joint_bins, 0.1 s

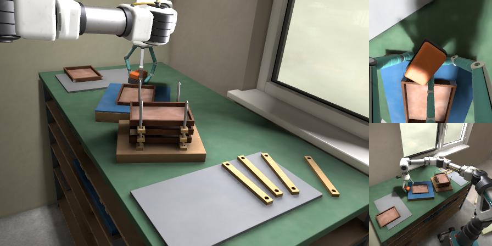R joints 84 55 -77 60 -95 92 -61, 634 -434 860, -3 4 -100, -42 -91 -2, 45, tips 0 -44 198, 17 14 197, -18 11 197. Torso joints 300. Base. Camera -606 -572 1290, 90 -4 -44, -1 -100 8

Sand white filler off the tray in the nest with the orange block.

129 127 128 119 128 130 123 44 128 128 128 128 128 128 128 128 128 128 128 128 128
